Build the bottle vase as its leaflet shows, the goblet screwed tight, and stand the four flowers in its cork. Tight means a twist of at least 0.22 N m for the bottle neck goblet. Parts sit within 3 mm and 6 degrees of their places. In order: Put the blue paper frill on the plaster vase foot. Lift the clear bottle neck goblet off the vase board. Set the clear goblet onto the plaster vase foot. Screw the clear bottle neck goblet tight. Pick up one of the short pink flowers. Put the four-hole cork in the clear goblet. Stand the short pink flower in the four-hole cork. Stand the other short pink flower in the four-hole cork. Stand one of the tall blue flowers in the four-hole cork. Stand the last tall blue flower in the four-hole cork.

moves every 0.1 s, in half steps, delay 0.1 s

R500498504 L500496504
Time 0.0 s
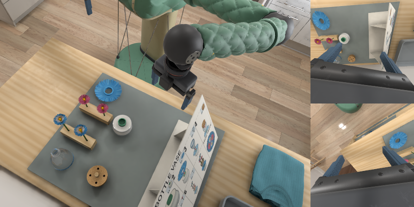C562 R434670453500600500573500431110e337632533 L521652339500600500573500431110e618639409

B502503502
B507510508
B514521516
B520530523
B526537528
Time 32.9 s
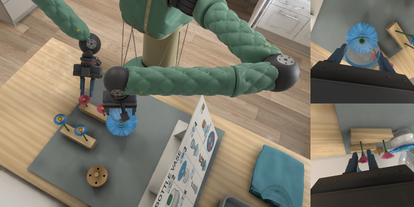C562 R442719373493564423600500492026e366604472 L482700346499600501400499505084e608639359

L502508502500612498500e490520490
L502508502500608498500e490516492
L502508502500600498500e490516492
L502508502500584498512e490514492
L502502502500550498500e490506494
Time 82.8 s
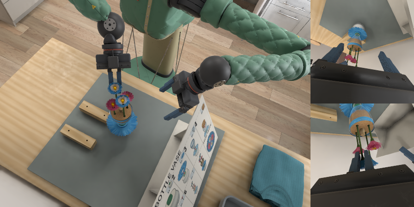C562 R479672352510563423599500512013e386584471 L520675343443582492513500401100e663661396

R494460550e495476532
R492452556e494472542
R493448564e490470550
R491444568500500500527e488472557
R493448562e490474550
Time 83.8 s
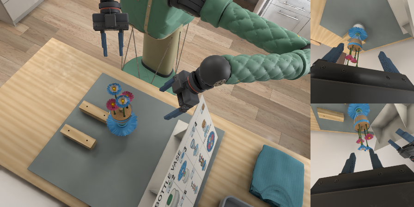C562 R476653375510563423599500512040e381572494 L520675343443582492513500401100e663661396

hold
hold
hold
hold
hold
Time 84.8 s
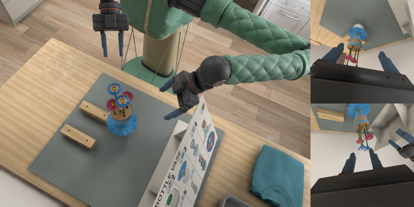C562 R476653375510563423599500512040e381572495 L520675344443582492513500401100e663661396

hold
hold
hold
hold
hold
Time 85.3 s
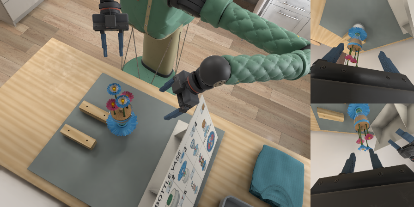C562 R476653375510563423599500512040e381572495 L520675344443582492513500401100e663661396

done
